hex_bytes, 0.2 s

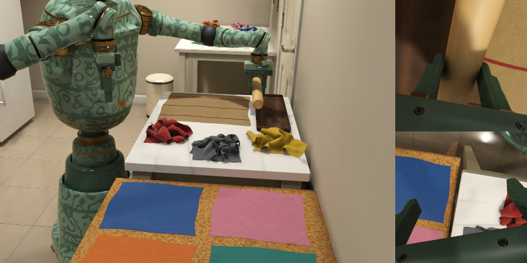R -259 399 1255, 0 100 -1, -29 1 96, 110. L 250 542 1743, 1 100 1, -100 1 9, 41. Base. Camera 1461, 1 38 92, 100 -2 0

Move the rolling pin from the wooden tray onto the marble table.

8008008008008008000007C9997804800800800FE0800800800
